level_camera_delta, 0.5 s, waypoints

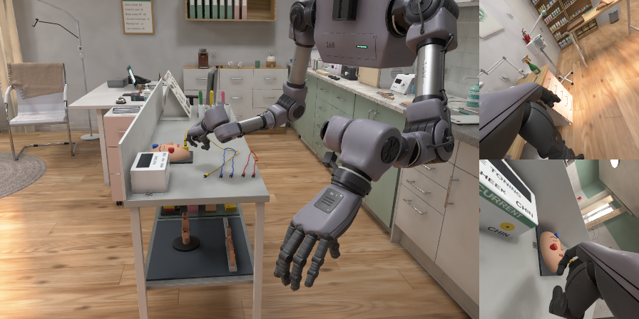R -155 465 1488, 9 88 46, -81 -20 55, 9, tips 16 30 108, 22 63 109, 5 44 74, -11 40 66, -27 37 59. L 122 375 555, 0 100 0, 84 0 55, 96, tips 15 12 123, 26 -105 124, 5 -106 125, -16 -106 122, -40 -102 103. Base. Camera 559, 0 33 94, 100 -1 0

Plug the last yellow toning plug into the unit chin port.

R542546449437511521499t500500500i500500500m500500499r500500499l500501500 L500500500 B500500500
